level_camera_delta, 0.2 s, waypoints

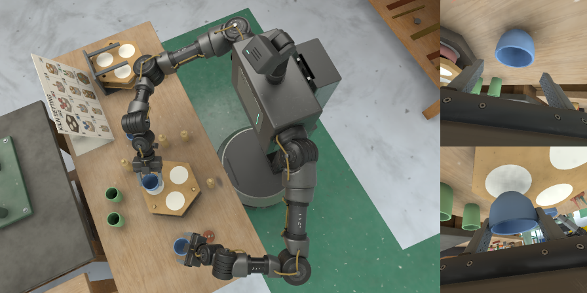R -312 1351 313, 1 79 -61, 100 0 1, 71. L -174 1409 57, -59 79 15, -24 0 -97, 96. Base. Camera 1495, -2 94 33, 100 2 0

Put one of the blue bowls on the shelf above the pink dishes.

R501510500500499501490 L497514501 B500500500
